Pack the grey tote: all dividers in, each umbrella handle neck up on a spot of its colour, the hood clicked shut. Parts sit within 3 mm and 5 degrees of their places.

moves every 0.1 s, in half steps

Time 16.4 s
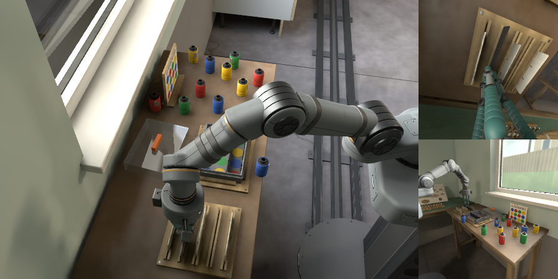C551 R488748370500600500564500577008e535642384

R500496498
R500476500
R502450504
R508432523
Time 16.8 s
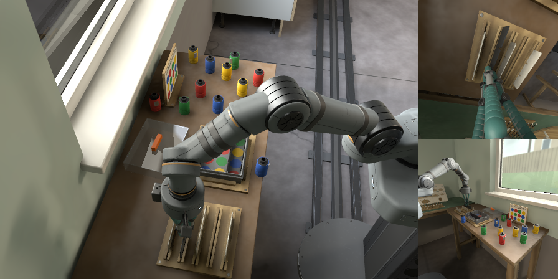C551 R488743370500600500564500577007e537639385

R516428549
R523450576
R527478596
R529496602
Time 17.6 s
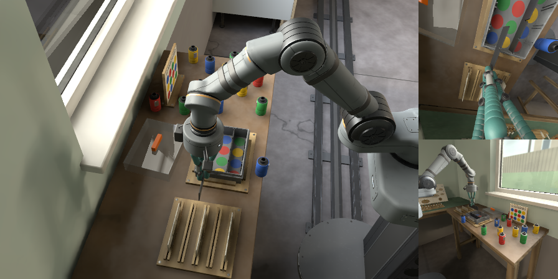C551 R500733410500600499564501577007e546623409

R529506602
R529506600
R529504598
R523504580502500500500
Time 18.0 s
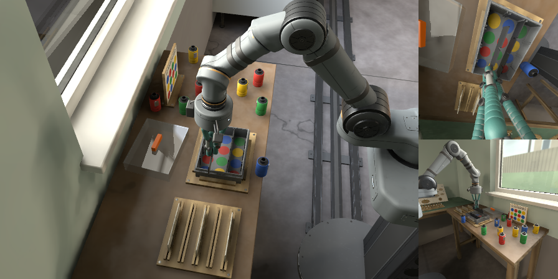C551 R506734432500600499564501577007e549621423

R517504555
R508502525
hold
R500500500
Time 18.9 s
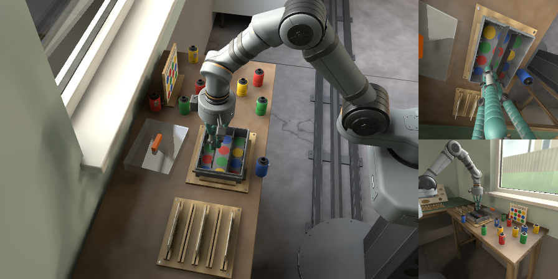C551 R508737437500600500564500577007e549622428

R500520500
R500524500
R500534500
R500536500
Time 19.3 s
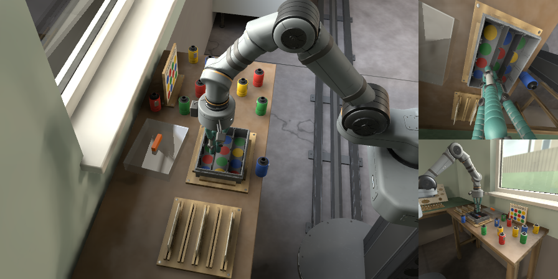C551 R508741437500600500564500576007e546624428

R500532500
R500520500
R500510500500500500510
R500502500500500500507
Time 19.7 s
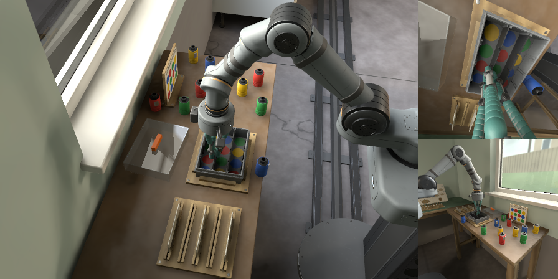C551 R508747437500600500564500577008e544627429

hold
hold
hold
hold
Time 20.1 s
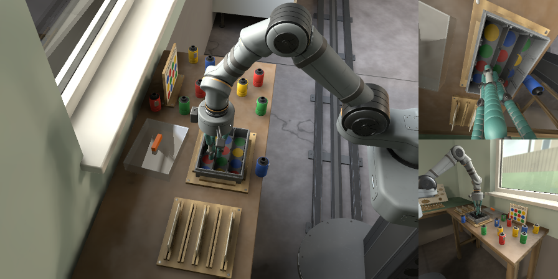C551 R508747437500600500564500577014e544627429

hold
R500478500
R499456494
R505450465
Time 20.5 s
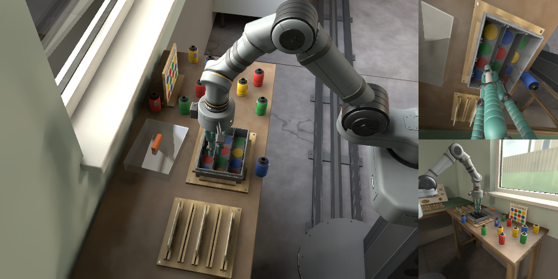C551 R508741436500600500564500576014e546624428

R508460433
R510478411
R511496403
R513504402
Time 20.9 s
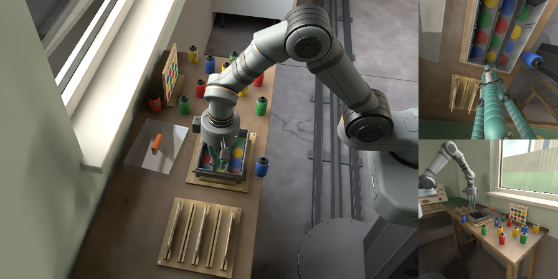C551 R510737416500600500564500577014e550620416

R515504400498500500507
R513502398
R513502400
R513502400
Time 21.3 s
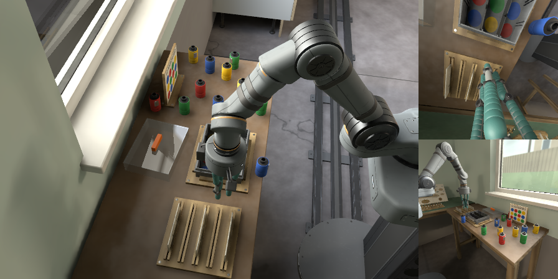C551 R513738394500600500564500577021e551619401

R513502400
R513504400
R514508406
R510524431
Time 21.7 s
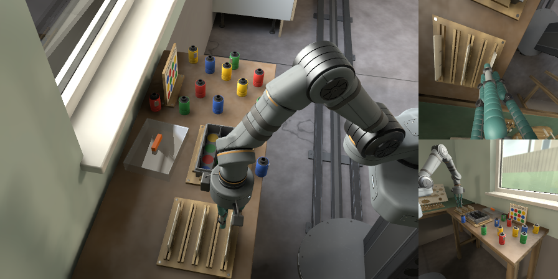C551 R516739376500600500564500577021e553620387

R504540459
R501544484
R500538498
R500522500
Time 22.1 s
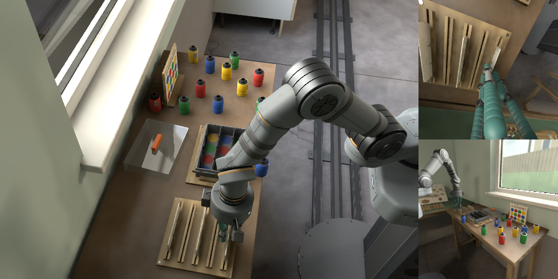C551 R517748370500600500564500577021e549625382

hold
hold
hold
R500498502500500500479
R500498504
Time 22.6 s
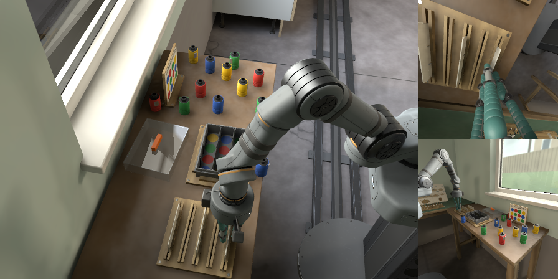C551 R517748370500600500564500577021e548625382

hold
R500500500
hold
R500496500
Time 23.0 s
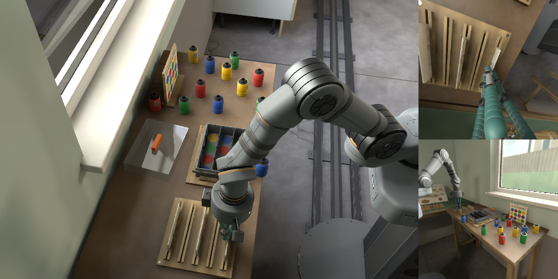C551 R517748371500600500564500577008e548625382

R500476500
R500450504
R500432524500498500500
R503430550500492498500
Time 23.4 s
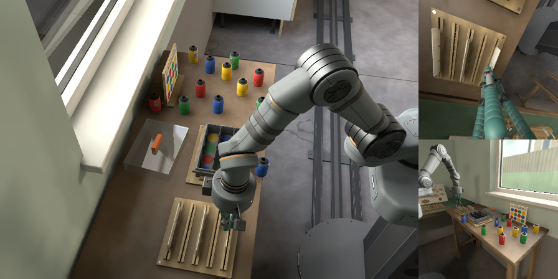C551 R517737374499600500563501577007e554620385

R501450578500472498500
R501476598502448498500
R500496606502438500500
R500504606502438500500
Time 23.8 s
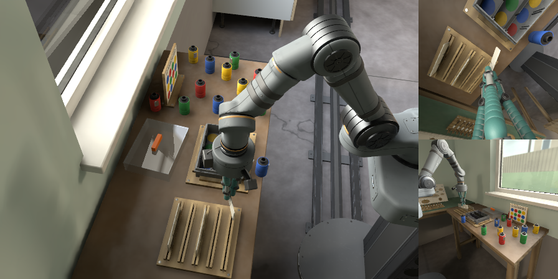C551 R517732395499600500530500595007e557615400

R502506606502436500500
R502506606502436498500
R500504606502438500500
R500504606502438500500
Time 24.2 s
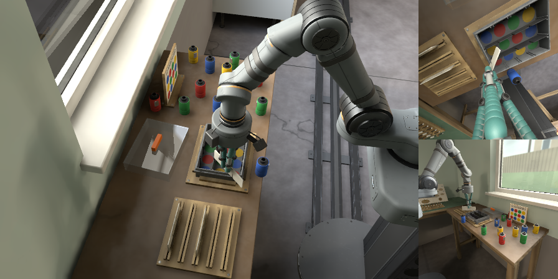C551 R517733418500600500483500599007e556615416

R502504606502436500500
R500506606502436500500
R500506606502438500500
R501504600502440500500
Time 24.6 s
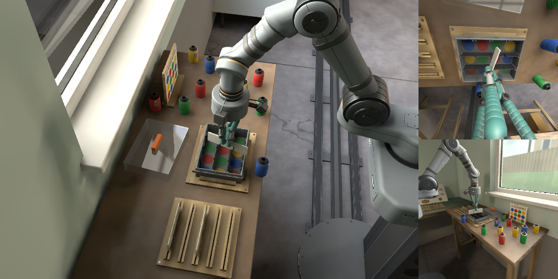C551 R517734442500600500440500580007e556617432

R501504580500450500500
R501502556500466500500
R501502528502482500500
R499500508
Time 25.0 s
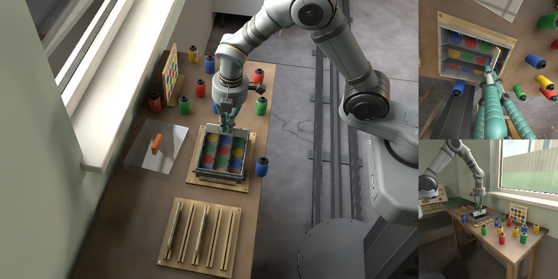C551 R517735452500600500424500565007e557619441

hold
hold
R500510498
R500518498
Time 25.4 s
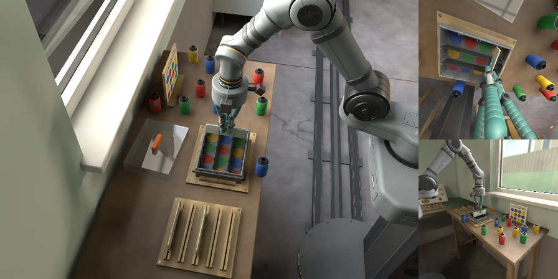C551 R517736452500600500424500565007e556619441

R498520498
R498518498
R500524498
R500532500
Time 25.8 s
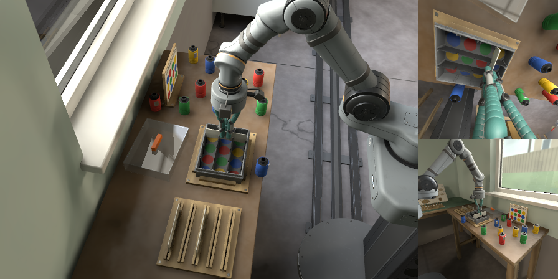C551 R517741451500600500424500565007e554621441

R500536500
R500534500
R500520500
R500508500498500500510
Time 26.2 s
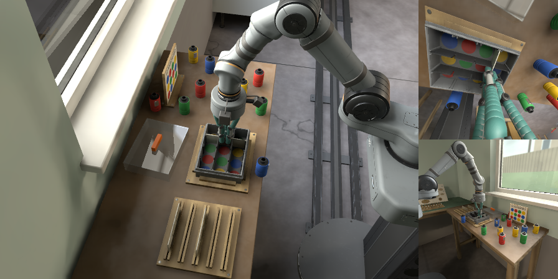C551 R517747451500600500424500565007e550625442

R500502500498500500507
hold
hold
hold
hold
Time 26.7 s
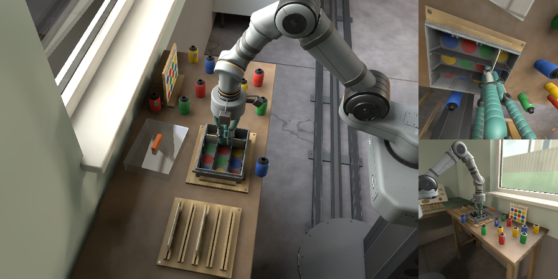C551 R517747451500600500424500565014e550625443

hold
R500476500
R499454494500502500500
R493450465500514500500
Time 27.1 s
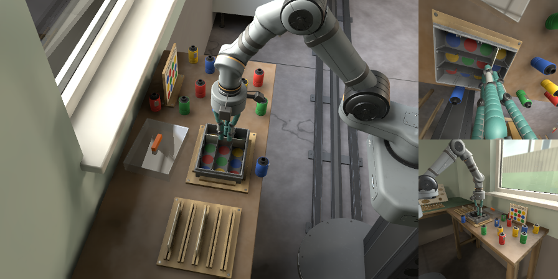C551 R516741450500600500425500566014e553622442

R484460433500530500500
R478480412500546500500
R475496402500558500500
R477504402500560500500
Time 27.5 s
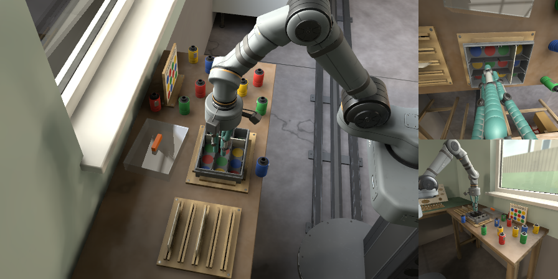C551 R512737431500600500454500589014e552619429

R475504402500562500500
R475502402498562500500
R477502402498562500507
R475502402498562500500
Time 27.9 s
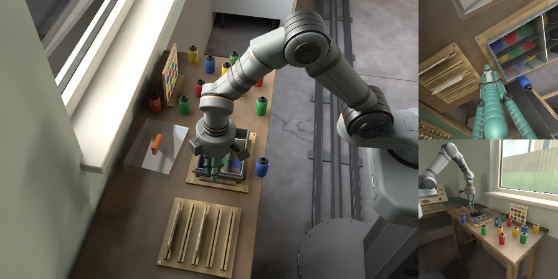C551 R506738409500600500499500600018e548621413

R475502400498562500500
R475502400500560502500
R477502402500560502500
R477502402498562500500
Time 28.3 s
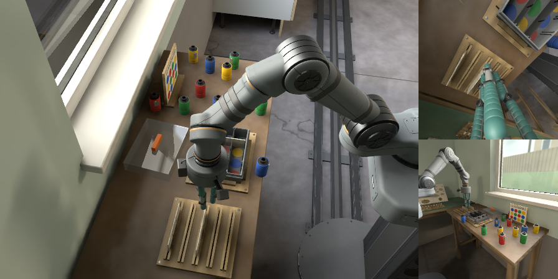C551 R501738387500600501544499590021e545625398

R476508408498558500500
R482524431498538502500
R490540459500518502500
R495544484
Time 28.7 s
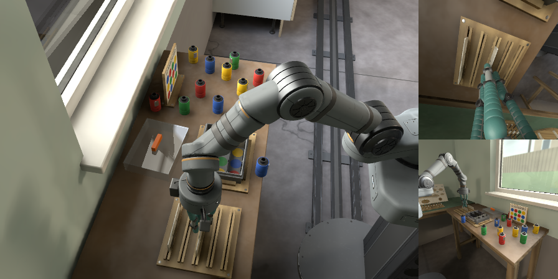C551 R498744374500600501565499576021e542631387

R498538496
R500522500
R500506500
hold
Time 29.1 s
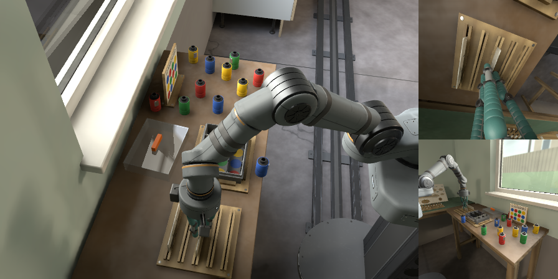C551 R498748374500600501564500577021e540634386

hold
R502500500498500500479
hold
R502498500500500500500
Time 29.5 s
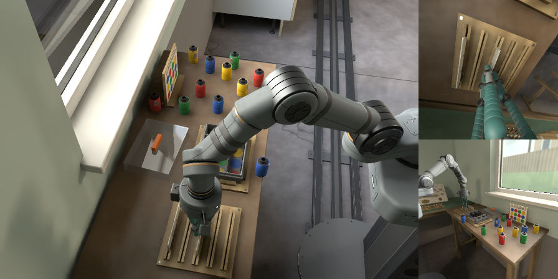C551 R498748374500600500564500576011e540634386

hold
R500500500
R500498500
R500476500
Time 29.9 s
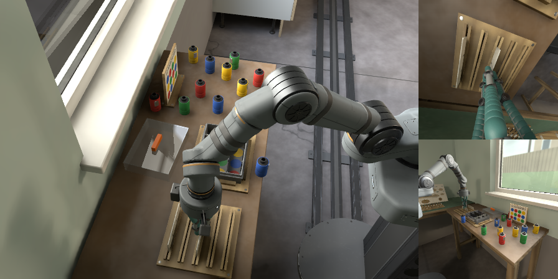C551 R498747374500600500564500576008e540634386

R502452504
R506436522
R512430541500496500500
R516450563500474498500
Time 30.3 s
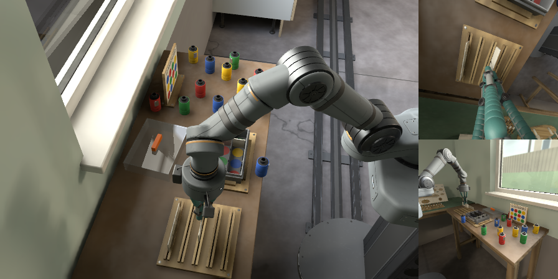C551 R500734380499600500561501579007e546625390

R519476579502450498500
R520494585502438498500
R522500586502436498500
R524504586502438500500
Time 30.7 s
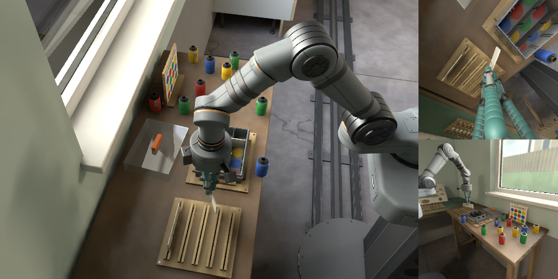C551 R504732396500600500526500597007e549620403

R522506586500438500500
R522506586500438498500
R520504587502436498500
R522504586502436500500
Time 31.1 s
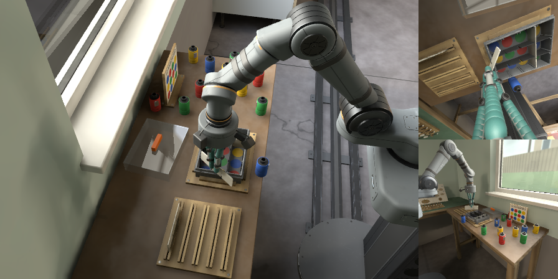C551 R509733417500600500473500596007e551618416

R522504586502436500500
R522506584502438500500
R522506582502440498500
R516504569500450498500
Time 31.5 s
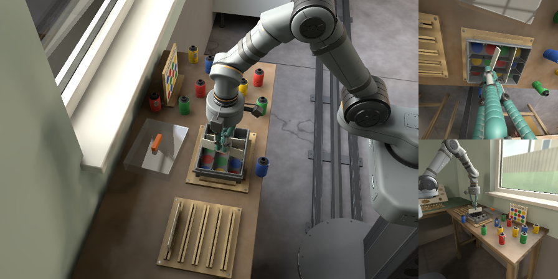C551 R514734436500600500433500574007e554618429

R512502549500464500500
R506502526502480500500
R503500506502492500500
hold
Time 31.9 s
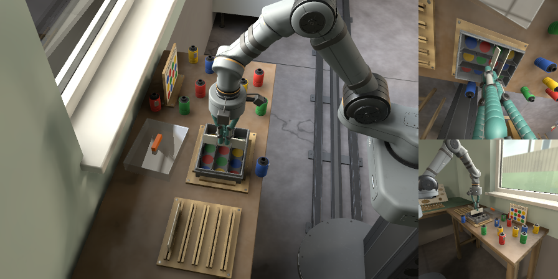C551 R515735440500600500424500564007e555618434

hold
R500508502
R498518502
R498522502
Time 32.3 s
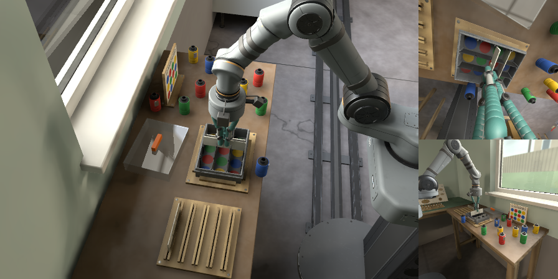C551 R515737441500600500424500565007e554619434

R498520500
R500526500
R500532500
R500536500
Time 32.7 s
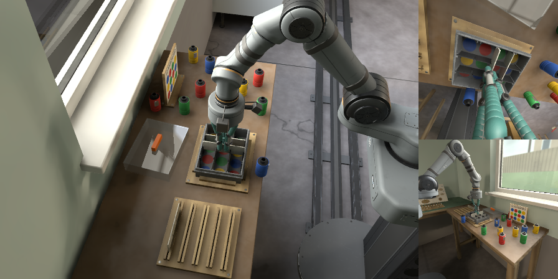C551 R515743441500600500424500565007e551622435

R500532500
R500520500
R500508500498500500510
R500502500498500500507
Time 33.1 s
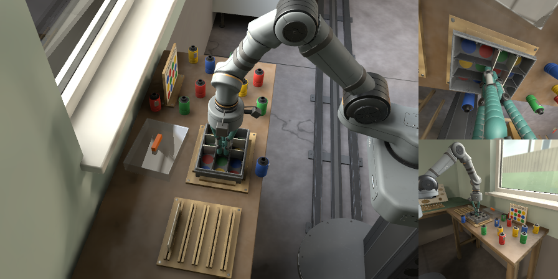C551 R515747441500600500424501565011e548625435

hold
hold
hold
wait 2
R500472498
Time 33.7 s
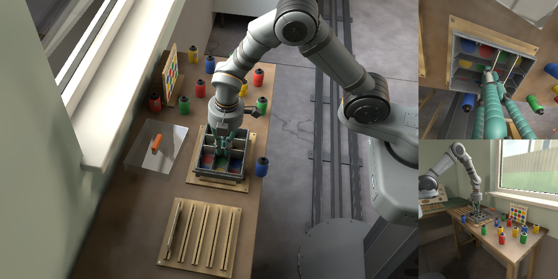C551 R515747441500600499424501565014e548625436

R497448492500502502500
R483450463500520500500
R464466431500542498500
R450486414500556498500
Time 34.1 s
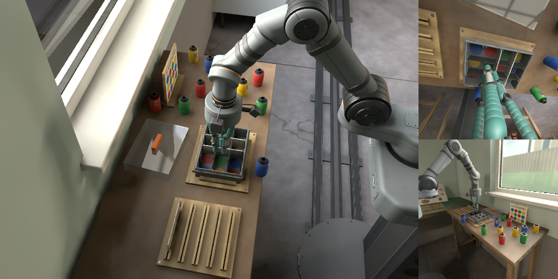C551 R512738435500600499431500572014e551621429

R448498410500564500500
R450502410500568502500
R450502410500570502507
R448502410500570500500
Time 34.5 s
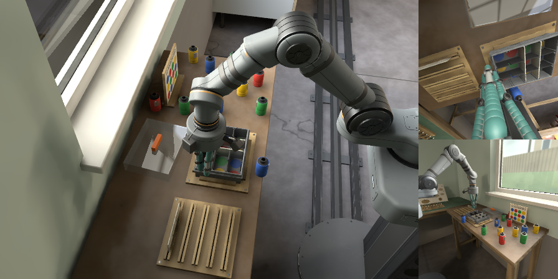C551 R499737413500600500480500598015e544625415

R448502410498568500500
R450502412498568502500
R450502410500568502500
R450504408500568502500
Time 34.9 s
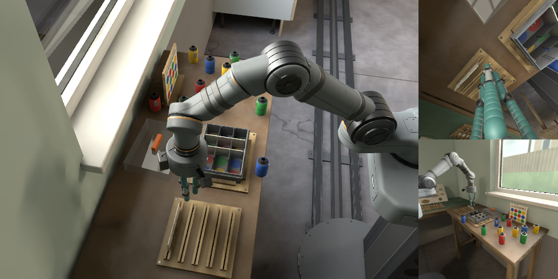C551 R488738394501600500531500595021e538633401

R450508412498566502500
R458522434498548502500
R470536455500528502500
R484544477500514502500
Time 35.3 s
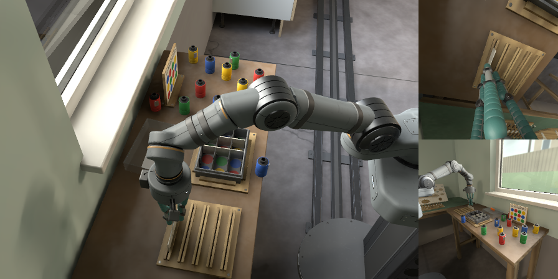C551 R480743378501600501563499577021e532645390

R493542493
R498524500
hold
R500500500
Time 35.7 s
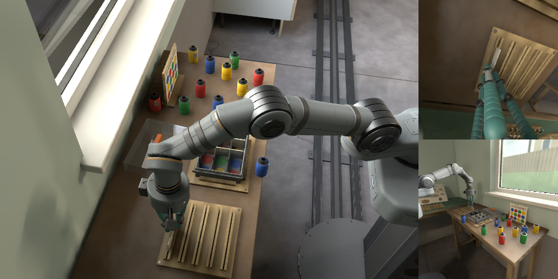C551 R479748377500600500565500576021e531649389

hold
R500500500500500500479
R500500500
R502502500500498500500
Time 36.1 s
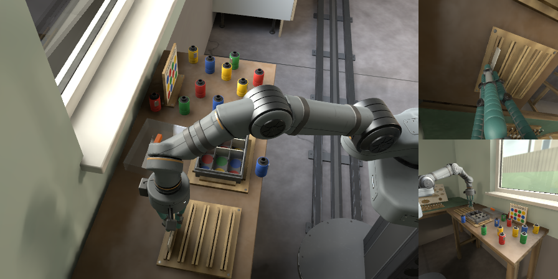C551 R479748377500600500565500576012e531649389

hold
hold
hold
R500496500
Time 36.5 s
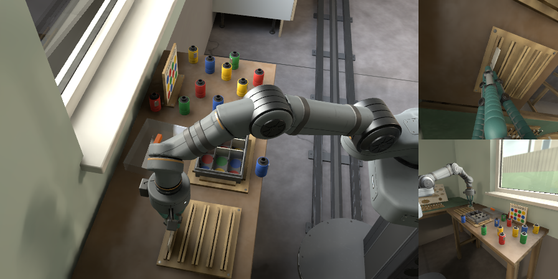C551 R479748377500600500564500577008e531649389

R500476500
R502454502
R512434517
R523430534500496500500
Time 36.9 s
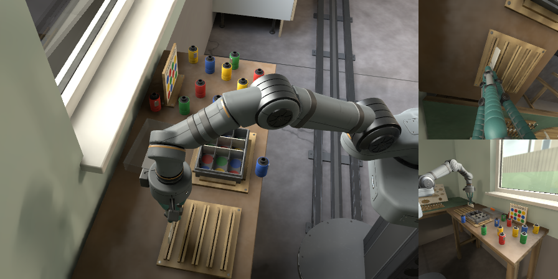C551 R480740378500600500564500577007e534642390

R533448551500474500500
R540474561500452498500
R542494566500440498500
R542502566502438498500
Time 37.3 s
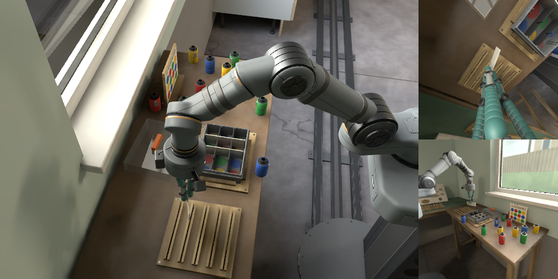C551 R489732393499600500532501595007e540630400

R544504566502438498500
R544504566502438498500
R542504566502436498500
R542504568500436498500
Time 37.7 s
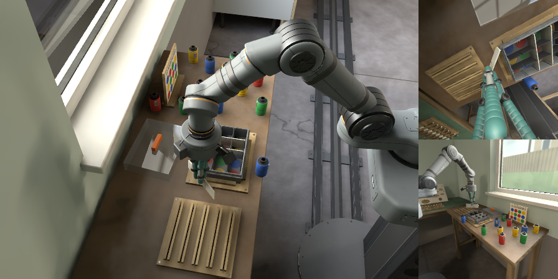C551 R499733407500600500485500599007e545624410

R542506566500438500500
R542504566502438500500
R542504566502438498500
R542504564502440498500
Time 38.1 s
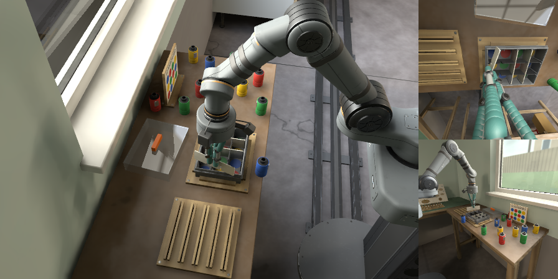C551 R508734422499600500442500581007e551620420

R535504555500448500500
R528504542500460500500
R514502523502478498500
hold
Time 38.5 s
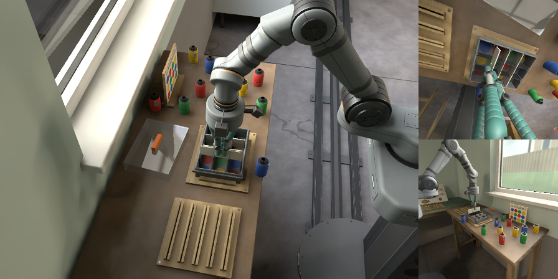C551 R513735430500600500423500564007e554618427

hold
hold
R502508500
R500518500
